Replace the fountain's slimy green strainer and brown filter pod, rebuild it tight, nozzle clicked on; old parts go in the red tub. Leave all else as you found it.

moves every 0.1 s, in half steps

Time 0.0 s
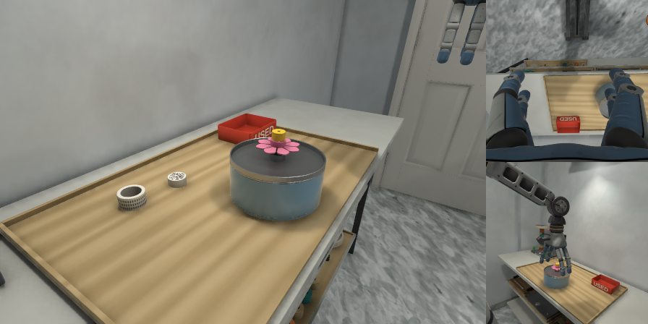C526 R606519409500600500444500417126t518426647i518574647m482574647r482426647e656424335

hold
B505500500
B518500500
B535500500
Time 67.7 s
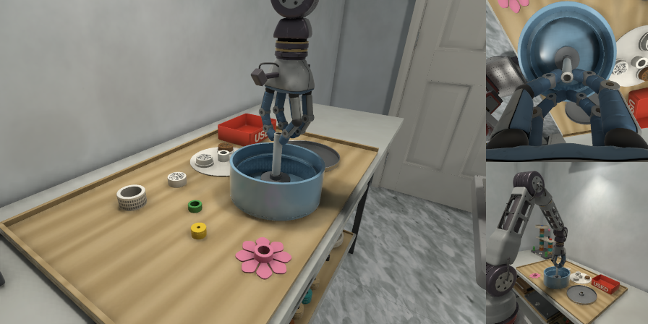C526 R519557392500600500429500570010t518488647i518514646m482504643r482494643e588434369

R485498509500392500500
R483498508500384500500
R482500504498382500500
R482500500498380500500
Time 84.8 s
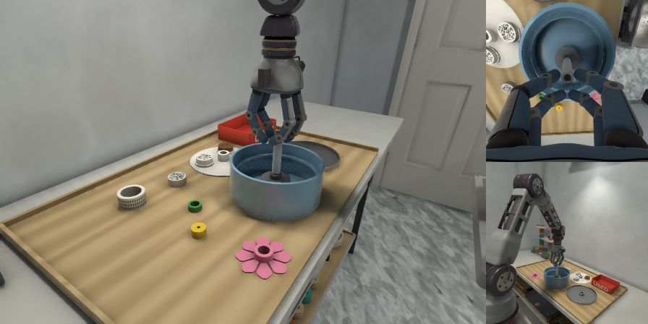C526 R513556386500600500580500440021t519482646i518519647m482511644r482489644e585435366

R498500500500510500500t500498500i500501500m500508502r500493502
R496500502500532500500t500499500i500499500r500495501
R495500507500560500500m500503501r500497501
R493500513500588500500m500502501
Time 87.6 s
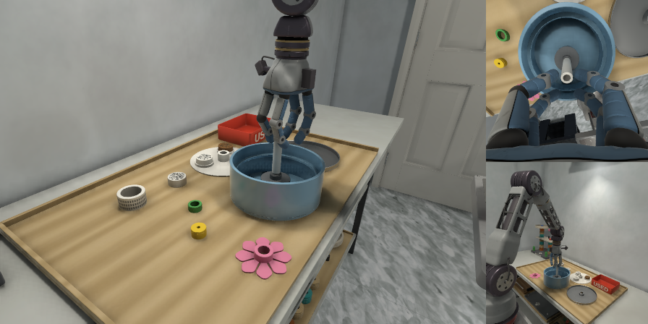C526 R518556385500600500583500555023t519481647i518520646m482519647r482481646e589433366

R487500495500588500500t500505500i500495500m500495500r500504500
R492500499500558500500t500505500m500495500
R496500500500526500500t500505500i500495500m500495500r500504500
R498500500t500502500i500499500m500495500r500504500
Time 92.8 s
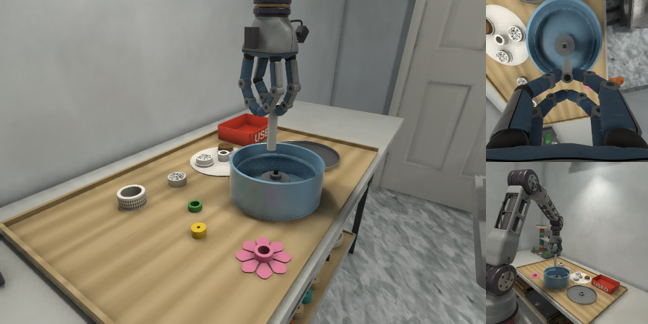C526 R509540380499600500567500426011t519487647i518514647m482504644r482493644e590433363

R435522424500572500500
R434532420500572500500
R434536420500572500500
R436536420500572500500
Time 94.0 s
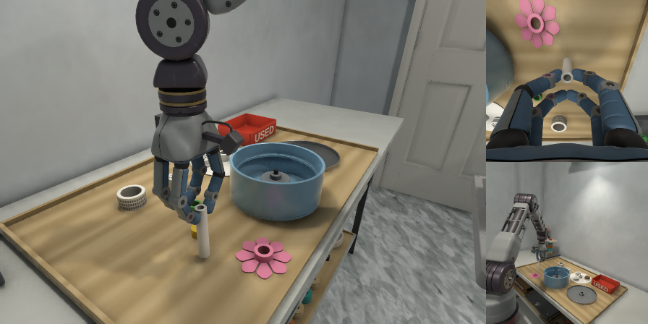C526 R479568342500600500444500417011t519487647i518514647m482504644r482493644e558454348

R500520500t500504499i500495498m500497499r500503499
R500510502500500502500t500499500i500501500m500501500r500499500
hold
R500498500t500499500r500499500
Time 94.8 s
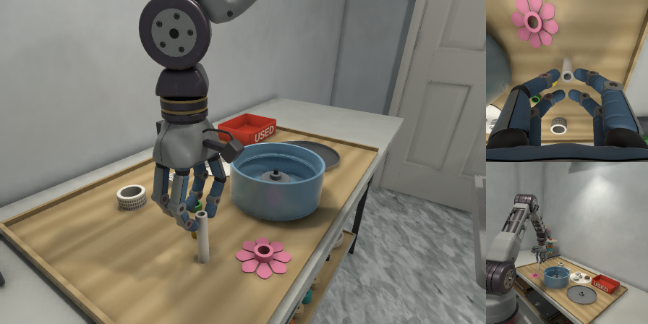C526 R479571342500600500444500417021t519482647i518519647m482509644r482489644e557455348

Ri500502500m500510502r500492502
Rm500506501r500494501
Rm500504501
hold
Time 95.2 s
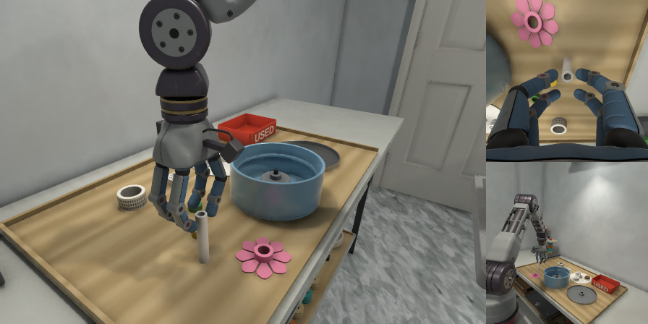C526 R479571342500600500444500417026t519479647i518521647m482519646r482480646e557455348

R500490500
R500474500m500501500r500499500
R502454504t500496500i500503500m500504500r500495501
R507444509t500493500i500507500m500508500r500492501
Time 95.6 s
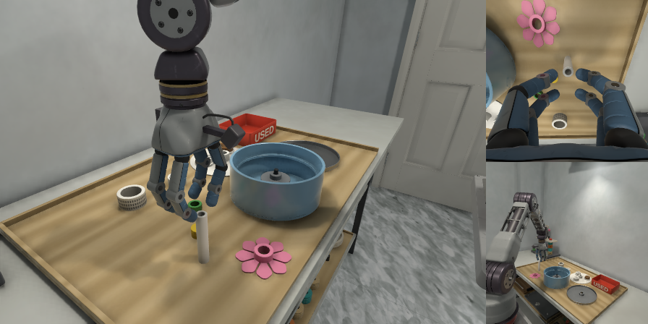C526 R479565342499600500444500417029t519477647i518522647m482522647r482478646e559453348

R521448526t500490499i500510499m500511500r500489500
R536464545t500489500i500512500m500512500r500489500
R552484565t500489500i500512500m500512500r500488500
R566496582t500489500i500512500m500512500r500488500
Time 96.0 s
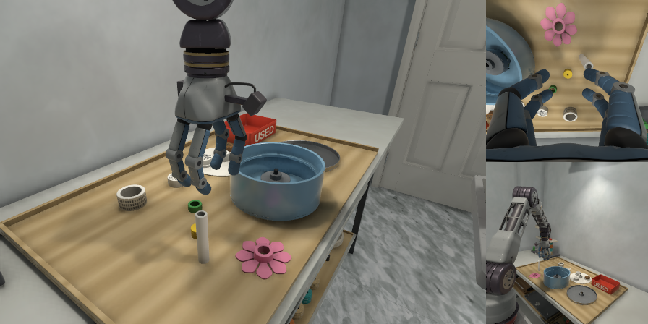C526 R487558352499600500444499417055t519464647i518535647m482535647r482465647e566446353

R575502591
R575504593
R575504591
R575504591
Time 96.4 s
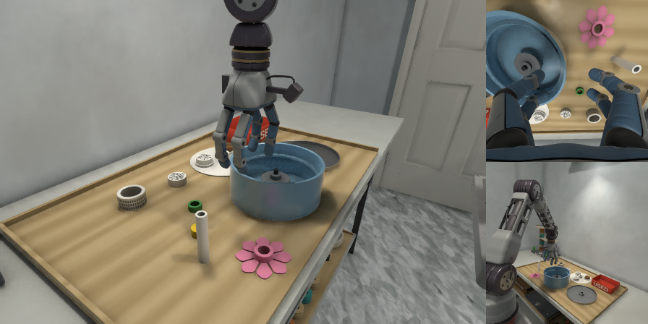C526 R500559369499600500444499417067t519459647i518541647m482542647r482458647e576440361

R573502590
R568504586
R555510567
R537520547
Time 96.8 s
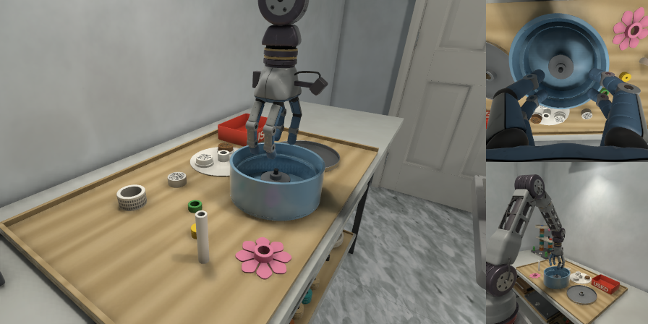C526 R514560386499600500444499417067t519459647i518542647m482542647r482458647e584436367

R518528522
R507532509
R502524500
R500510500
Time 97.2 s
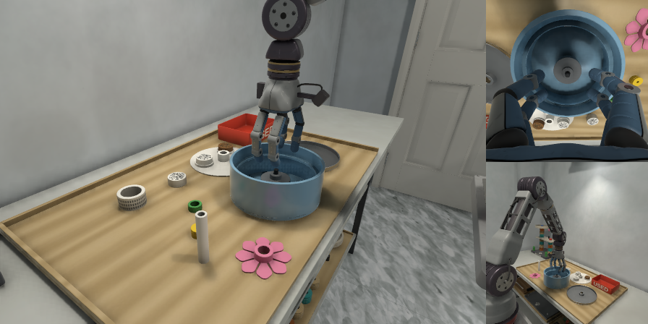C526 R516566389500600500444500417067t519459647i518542647m482542647r482458647e582437369

hold
hold
hold
R500516500
R500534500t500502500i500498500m500498500r500502500
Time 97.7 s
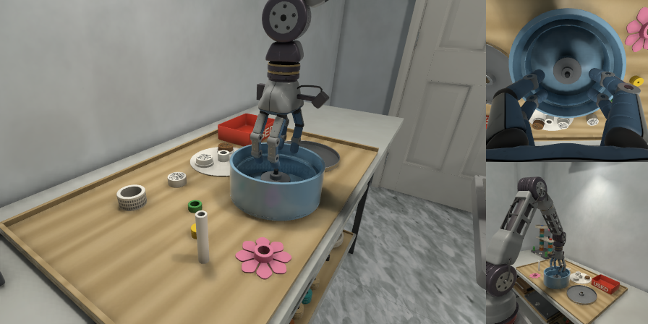C526 R516568389500600500444500417067t519459647i518542647m482542647r482458647e581438369

R500560500t500505500i500495500m500495500r500505500
R500572500
R500568498t500505500i500495500m500495500r500505500
R500548498t500505500i500495500m500495500r500505500
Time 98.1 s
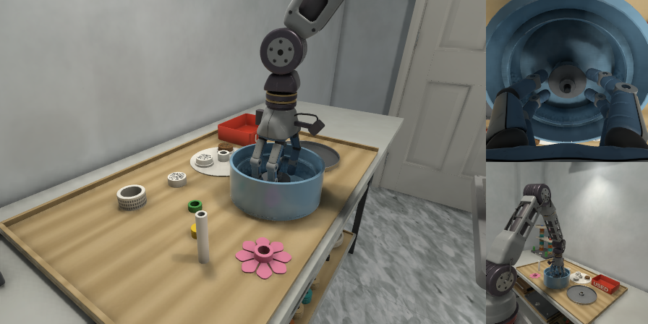C526 R516579389500600500444500417058t519463647i518537647m482537647r482463647e573443372

R500524500500500500500t500505500i500495500m500495500r500505500
Rt500505500i500495500m500495500r500505500
Rt500499500i500500499m500499500r500501500
Rt500505499i500492499m500492499r500508499
Rt500511498i500484497m500484497r500515497
Rt500516496i500478495m500478494r500522494
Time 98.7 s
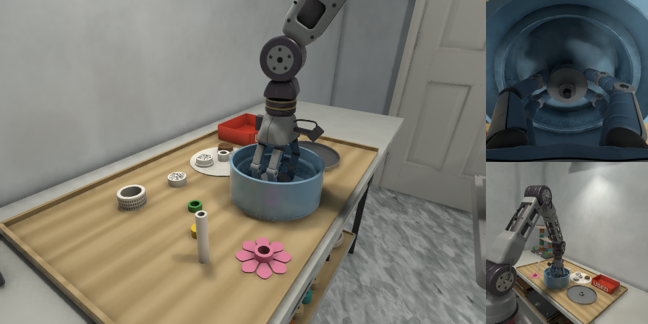C526 R516582389500600500444500417050t519467647i518533646m482534647r482467647e571445373

hold
R500494500i500480495m500480495r500520495
R500480500t499513497i500481495
R500462500
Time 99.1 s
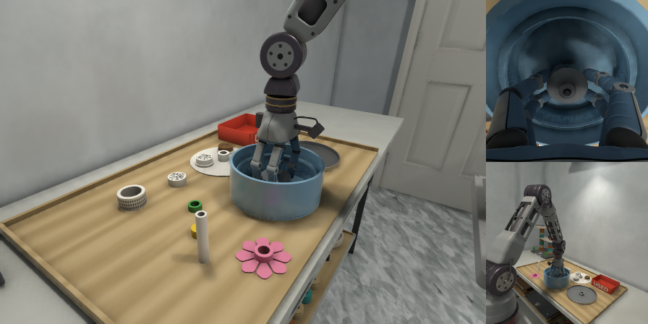C526 R516580389500600500444500417049t519468646i518533646m482534646r482467646e572444372

R500446500
R500436500
R500432500
R498432500
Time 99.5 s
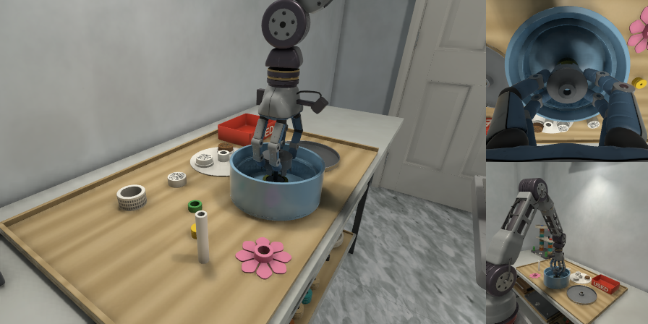C526 R516567389500600500444500417049t519468646i518533646m482534646r482467646e580439370

R496432498
R487436493
R474446484
R451464474
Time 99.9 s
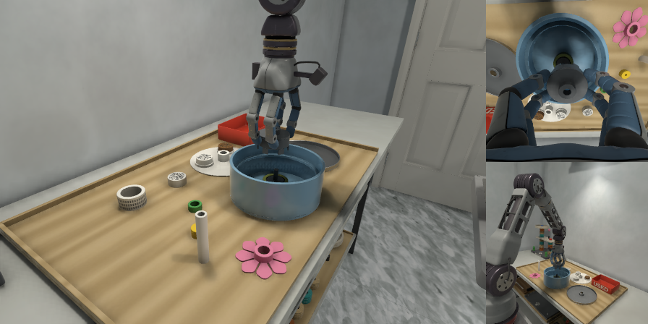C526 R513555387500600500444500417049t519468646i518533646m482534646r482467646e585435367

R428482461
R411502450
R404516445
R402524445
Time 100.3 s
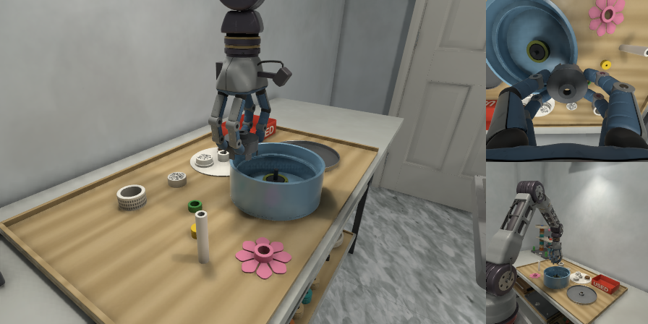C526 R495556377500600500444500417049t519468646i518533646m482534646r482467646e575441364

R402526445
R402526443
R402526445
R402528445
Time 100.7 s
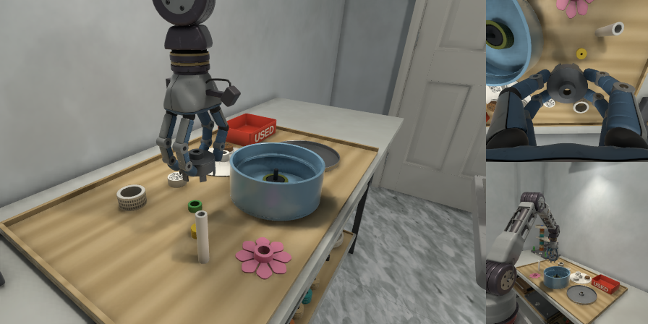C526 R475561365500600500444500417049t519468646i518533646m482534646r482467646e560452360

R405534447
R415546452
R432558462
R455572474
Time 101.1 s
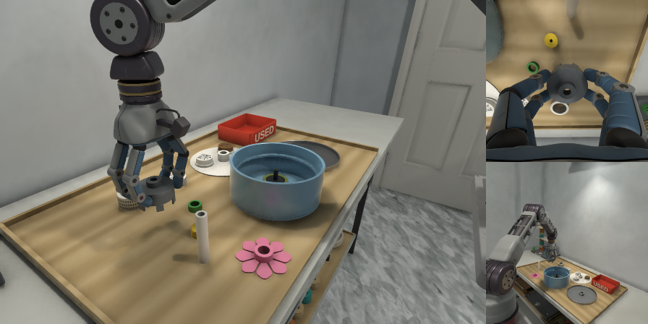C526 R461569357500600500444500417049t519468646i518533646m482534646r482467646e546467356

R477582486
R492574497
R498552500
R500530500t500506498i500491498m500490498r500510498
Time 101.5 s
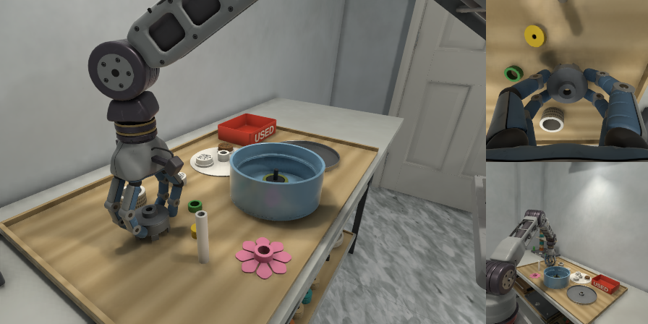C526 R458584355500600500444500417049t519468646i518533646m482534646r482467646e540475355

R500516500t500501500i500499500m500499500r500501500
R500506500t500499500i500501500m500501500r500499500
R500500500
Rt500499500i500501500m500501500r500499500
hold
Rt500495500i500505500m500505500r500495500
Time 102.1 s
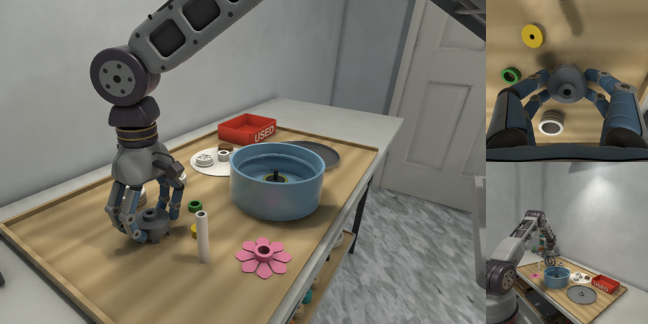C526 R458585355500600500444500417054t519466646i518535646m482536647r482465646e540476355

Rt500491500i500509500m500508500r500491500
Rt500493500i500507500m500507500r500494500
Ri500503500m500503500
R500496500
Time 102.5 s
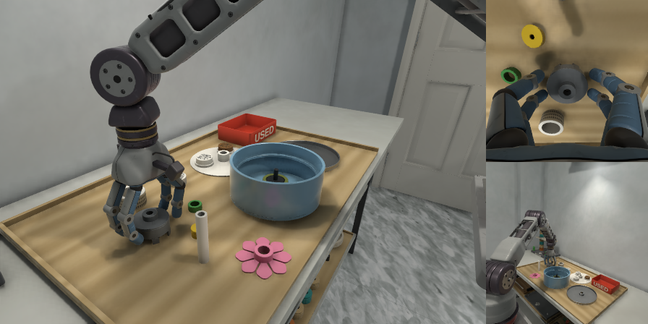C526 R458585355500600500444500417068t519458646i518542646m482543647r482458647e540476355

R500482500
R500464500
R502438502
R511424507t500503500i500497500m500498500r500502500
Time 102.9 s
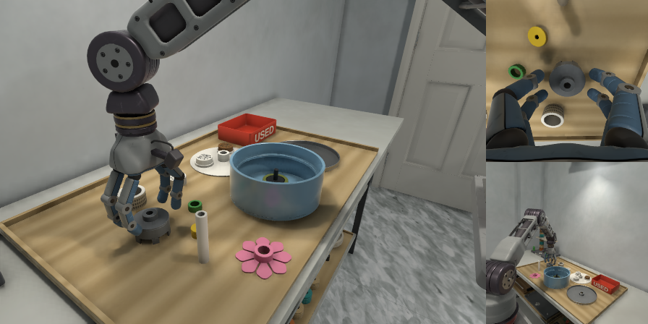C526 R458580355500600500444500417068t519458646i518542646m482543647r482458647e542473355

R526422516t500505500i500495500m500495500r500505500
R547438528
R572456541
R589470552i500499500m500499500r500501500
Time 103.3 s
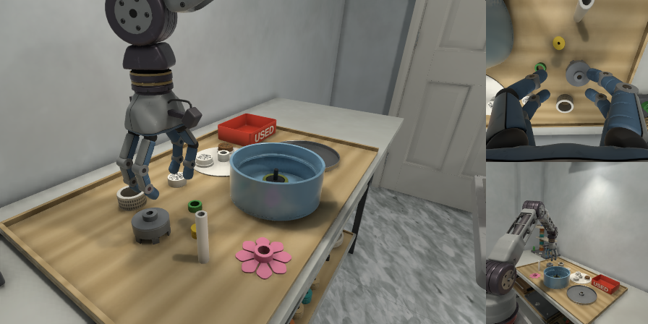C526 R466565360499600500444500417059t519463646i518538646m482538647r482462647e551460357

R600482555m500499500
R602488557m500499500
R604490558
R602492559
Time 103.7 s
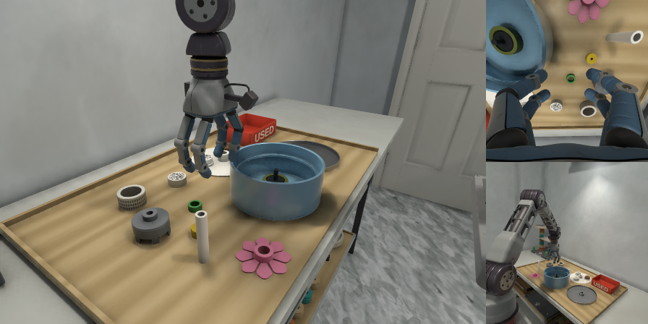C526 R487562372499600500444499417059t519463646i518538646m482538647r482463647e565447363

R602492559
R600492557
R596490555
R585496548
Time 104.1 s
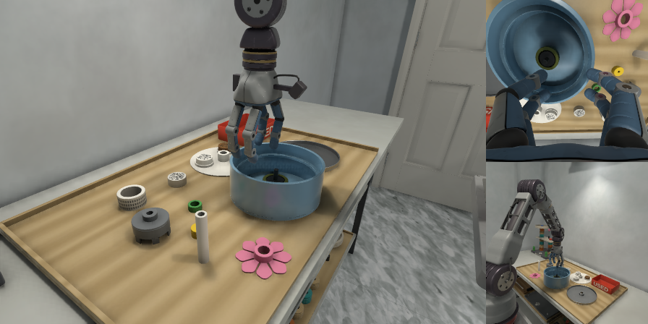C526 R507561384499600500444499417059t519463646i518538646m482538647r482463647e579439367

R562506534
R538518520
R517528508
R504528504
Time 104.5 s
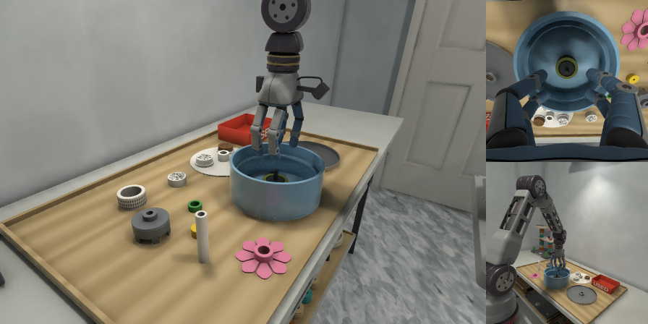C526 R516563389499600500444500417059t519463646i518538646m482538647r482463647e583437369

R500518500
hold
hold
hold
R500516500
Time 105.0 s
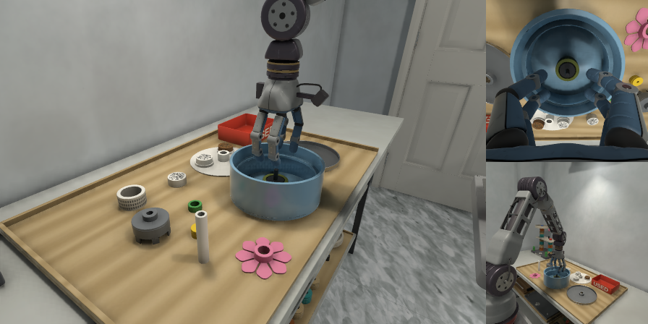C526 R516566389500600500444500417059t519463646i518538646m482538647r482463647e581438369

R500536500t500502500i500498500m500498500r500502500
R500564500t500505500i500495500m500495500r500505500
R500580500
R500574500t500505500i500495500m500495500r500505500
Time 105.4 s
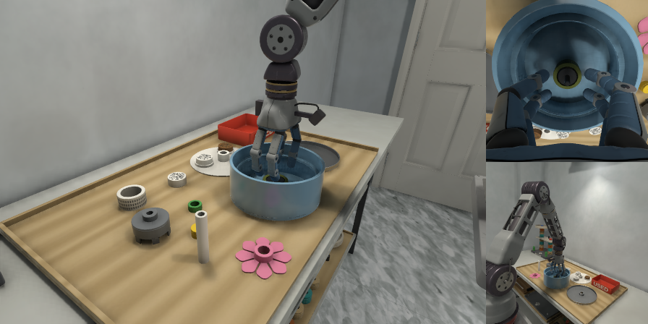C526 R516575389500600500444500417053t519466647i518535646m482535647r482465647e574442372

R500552500t500505500i500495500m500495500r500505500
R500526500t500505500i500495500m500495500r500505500
Rt500505500i500495500m500495500r500505500
Rt499500500i500501500m500499500r500505500
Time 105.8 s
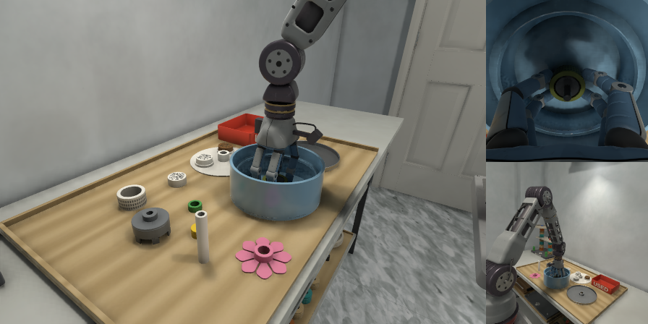C526 R516584389500600500444500417043t519471647i518530647m482530647r482470647e570446373

Rt500502499i500496499m500496499r500504499
Rt500508498i500488497m500488497r500511497
Rt500514496i500480494m500480494r500518494
Rt500514496i500479494m500479494r500520494
R500492500
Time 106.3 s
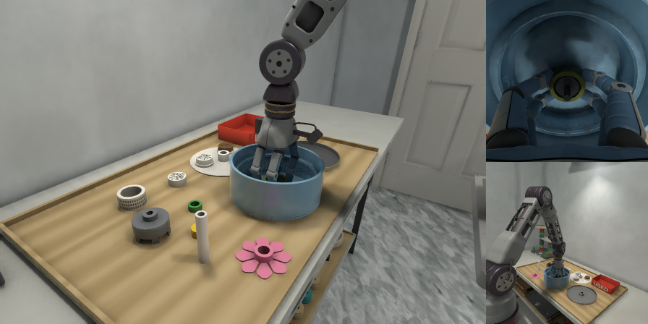C526 R516584389500600500444500417039t519473646i518528646m482527646r482473646e570446373

R500478500
R500460500
R500446500
R500434500
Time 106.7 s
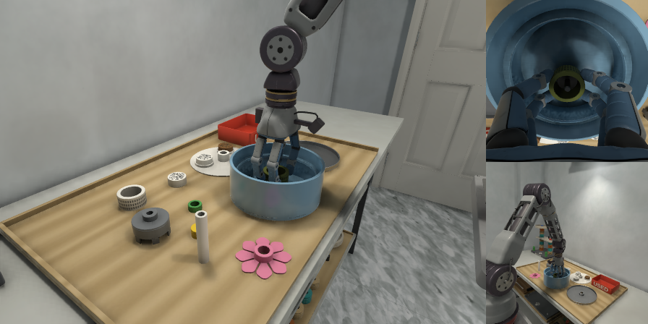C526 R516577389500600500444500417039t519473646i518528646m482527646r482473646e574442372

R500432500
R500434502
R498436504
R496444518
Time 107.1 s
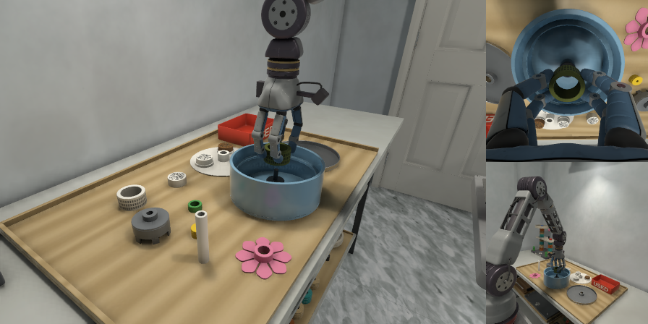C526 R516563390500600500444500417039t519473646i518528646m482527646r482473646e583437369

R492460539
R486482568
R483498592
R480508610500502500500
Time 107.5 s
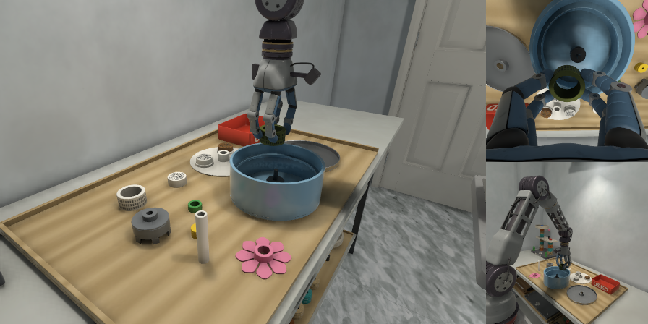C526 R513558402500600500444500417039t519473646i518528646m482527646r482473646e583438374

R479512617
R479512617
R479512615
R479512615
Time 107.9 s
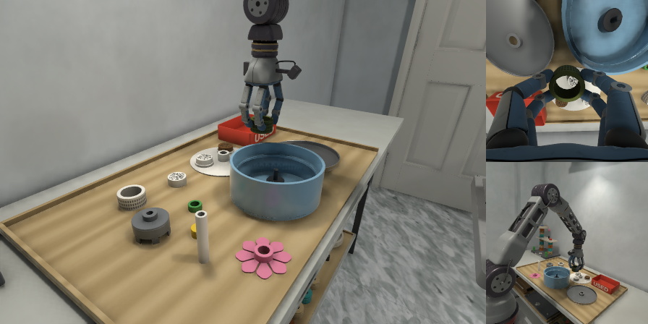C526 R509560425500600500443500418039t519473646i518528646m482527646r482473646e577445386

R477512617500502500500
R477510617
R479512615
R479512615
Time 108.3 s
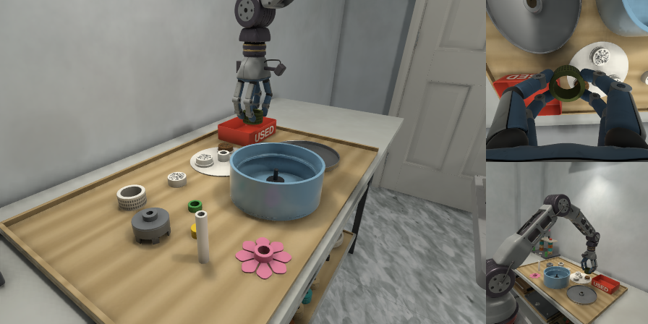C526 R505562446500600499443499418039t519473646i518528646m482527646r482473646e571456399

R479512617
R479512615
R479512615502502500500
R480514602
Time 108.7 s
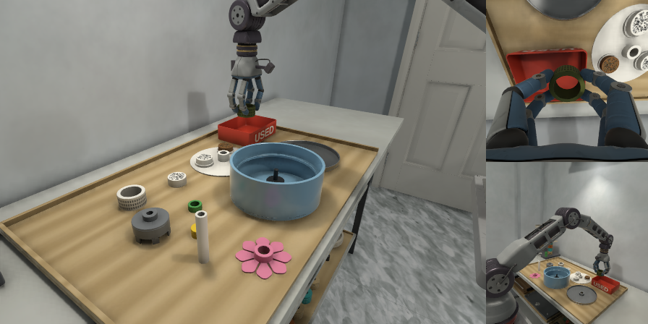C526 R500565472500600499442500418039t519473646i518528646m482527646r482473646e566471413

R483518580
R489522551
R494526527
R499522510
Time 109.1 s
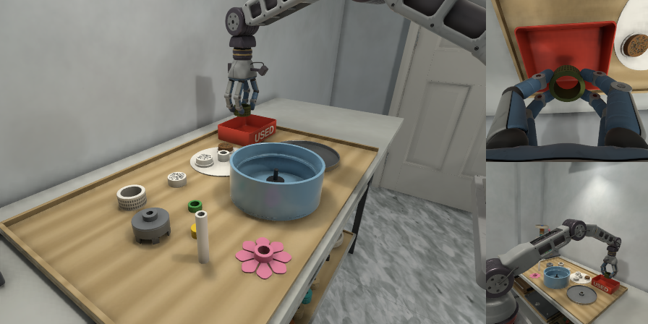C526 R497569484501600500442500418039t519473646i518528646m482527646r482473646e563484421

hold
hold
hold
hold
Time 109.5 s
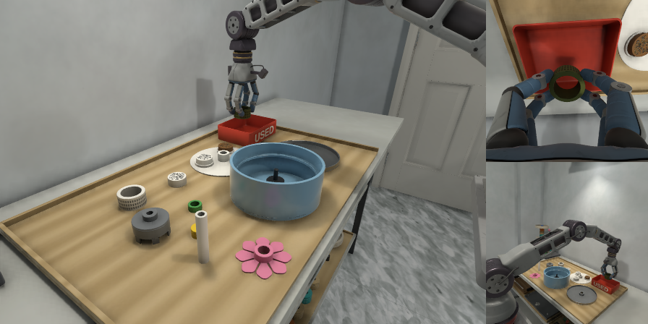C526 R497571484500600500442500419039t519473646i518528646m482527646r482473646e563484421

R496514498
R494530499500498502500
R494556499500496500500
R498566498500496500500
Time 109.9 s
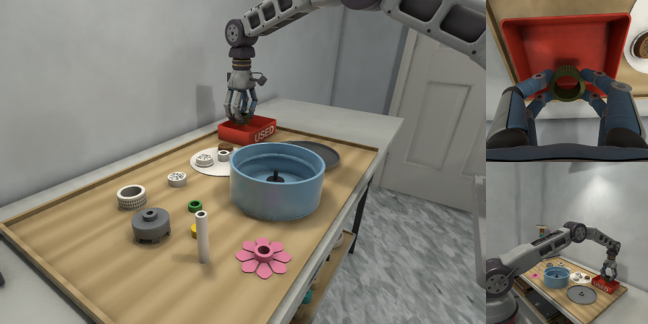C526 R496576484500600500443500418039t519473646i518528646m482527646r482473646e562487421

R498562498
R500538500t499510497i500486496m500486496r500515496
R500522500t500503499i500495499m500495499r500505499
Rt500499500i500501500m500501500r500499500
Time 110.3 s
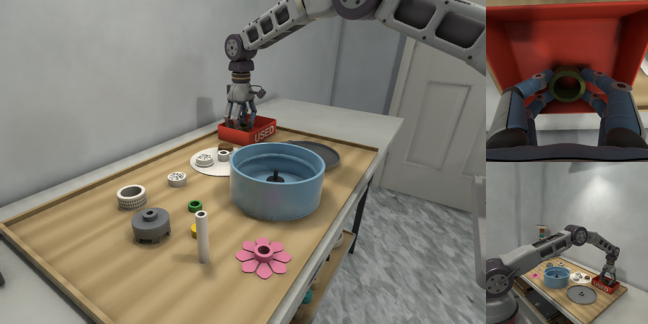C526 R496586484500600500444500417040t519472646i518529646m482528646r482472646e560491423

R500502500
R500502500t500499500
Rt500499500i500501500m500501500r500499500
R500500500t500497500i500502500m500503500r500497500
Rt500494500i500506500m500506500r500494500
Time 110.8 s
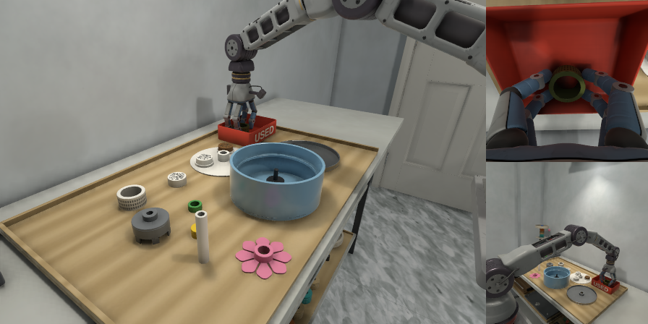C526 R496586484500600500444500417046t519469646i518531646m482531646r482469646e560491423

Rt499494500i500506500m500506500r500493500
Rt499496500i500504500m500504500r500496500
R500492500t499499500i500501500
R500480500
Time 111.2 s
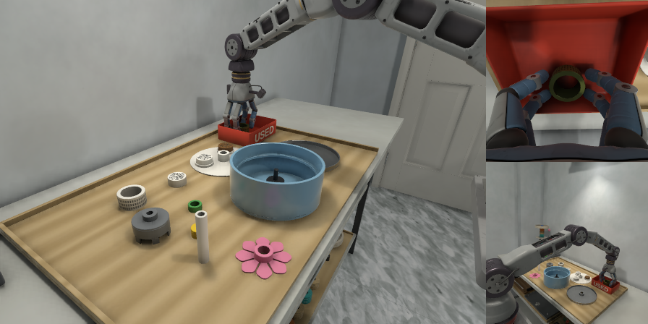C526 R496585484500600500444500417055t518465646i518536646m482535646r482465646e560491423

R500460500
R500440500
R495434492t500498501i500502501m500502501r500498501
R488444479
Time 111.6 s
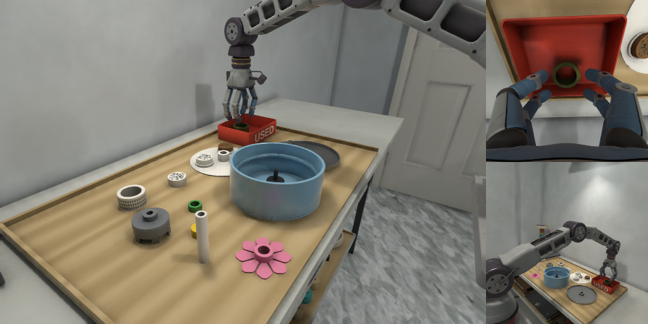C526 R495573483500600500444500417057t518464647i518536646m482536647r482464647e562486421

R476464456r500499500
R463480431
R452494414
R449500404
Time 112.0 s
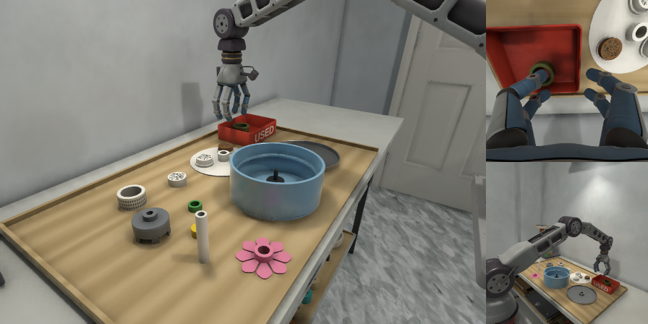C526 R488570469500600500444500417059t518463647i518538647m482537647r482463646e559480414

R446502401
R446500399
R444502401
R447504403
